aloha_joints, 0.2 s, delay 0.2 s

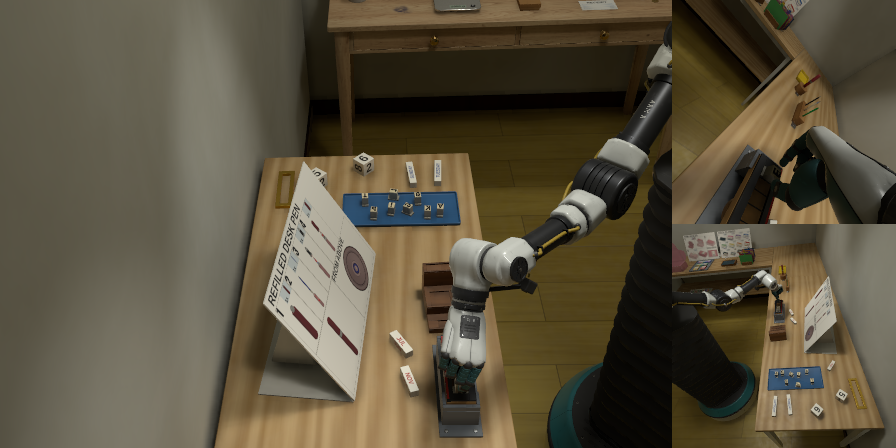R joints 49 -6 48 18 -64 -53, 678 -116 105, 15 -11 -98, 65 76 2, 10, tips 15 29 124, 15 65 126, 7 44 71, -10 40 62, -22 40 57. Torso joints 416. Base. Camera 1350 467 1237, -44 -62 -65, -79 62 -5
[0.860, -0.101, 0.840, 0.312, -1.119, -0.919, 0.11, 0.015, 0.029, 0.124, 0.015, 0.065, 0.126, 0.007, 0.044, 0.071, -0.010, 0.040, 0.062, -0.022, 0.040, 0.057, 0.416, 0.000, 0.000, 0.000]

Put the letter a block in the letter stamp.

[0.894, 0.024, 0.875, 0.458, -1.200, -0.973, 0.21, 0.015, 0.022, 0.124, 0.015, 0.071, 0.126, 0.006, 0.044, 0.073, -0.009, 0.039, 0.066, -0.021, 0.039, 0.060, 0.416, 0.000, 0.000, 0.000]
